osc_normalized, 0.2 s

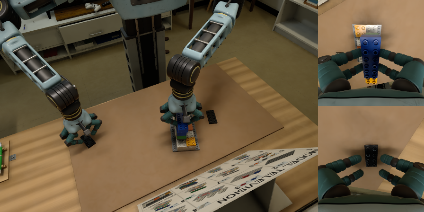R 371 -406 35, 0 0 -100, 33 -94 0, 34, tips 19 -25 109, 19 25 109, -19 25 109, -19 -24 109. L 503 -86 109, 0 0 -100, -33 -94 0, 24, tips 19 19 108, 19 -21 109, -19 -21 109, -19 20 108. Base. Camera 879 -294 682, -62 22 -75, 39 92 -5

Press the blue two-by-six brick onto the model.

[0.000, 0.000, 0.000, 0.000, 0.000, 0.000, 0.39, 0.000, 0.000, 0.000, 0.000, 0.000, 0.000, 0.000, 0.000, 0.000, 0.000, 0.000, 0.000, -0.005, 0.000, 0.001, 0.007, -0.006, -0.007, 0.83, 0.000, 0.000, 0.000, 0.000, 0.000, 0.000, 0.000, 0.000, 0.000, 0.000, 0.000, 0.000, 0.000, 0.000, 0.000]
